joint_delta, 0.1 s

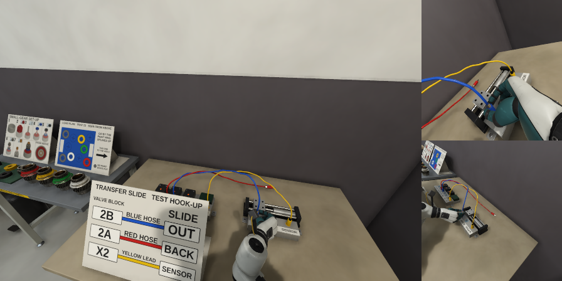R joints -24 18 117 -50 -75 155, 334 -446 77, 81 -36 -46, -42 -91 -2, 8, tips 16 31 124, 15 63 126, 7 44 68, -10 41 60, -22 41 55. Torso joints 386. Base. Head -31 28. Camera 75 -52 656, 74 -46 -48, -52 -85 1

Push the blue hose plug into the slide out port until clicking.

R501500503500497497499t500500500i500499500m499500505r500499505l500500502 B500500500
